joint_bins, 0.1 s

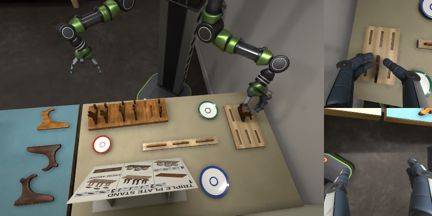R joints 16 2 89 25 -108 30, 487 -281 939, 33 -1 -94, 64 -73 23, 126, tips 0 -75 146, 12 74 147, -12 74 147. L joints 82 -1 98 43 -102 44, 246 620 995, 30 37 -88, 64 -76 -10, 22, tips 0 20 145, 12 -19 146, -12 -19 147. Torso joints 829. Base. Camera 836 407 1759, -41 -21 -89, -52 86 4

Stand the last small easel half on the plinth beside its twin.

128 128 128 128 128 128 255 128 128 128 128 128 128 128 128 128 128 129 122 128 132 124 44 128 128 128 128 128 128 128 128 128 128 128 128 128
